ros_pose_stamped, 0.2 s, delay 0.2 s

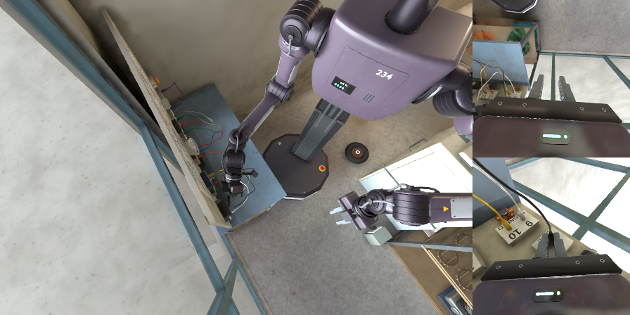R 587 -147 209, 73 35 -58, 26 65 72, 11. L 405 199 284, 26 -14 -96, 48 88 0, 30. Base. Camera 632 -44 1125, -24 -21 -95, -56 83 -4
right_pose: {position: {x: 0.5873, y: -0.1472, z: 0.2090}, orientation: {x: 0.277, y: 0.846, z: 0.316, w: 0.329}}
right_gripper: {position: 0.0111}
left_pose: {position: {x: 0.4048, y: 0.1993, z: 0.2841}, orientation: {x: 0.244, y: 0.958, z: -0.038, w: 0.144}}
left_gripper: {position: 0.0298}
base: {forward: 0.0000, left: 0.0000, turn_left: 0.000}

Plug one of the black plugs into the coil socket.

right_pose: {position: {x: 0.5958, y: -0.1501, z: 0.2123}, orientation: {x: 0.332, y: 0.838, z: 0.309, w: 0.303}}
right_gripper: {position: 0.0000}
left_pose: {position: {x: 0.4065, y: 0.1988, z: 0.2836}, orientation: {x: 0.245, y: 0.958, z: -0.037, w: 0.143}}
base: {forward: -0.0002, left: 0.0000, turn_left: 0.000}
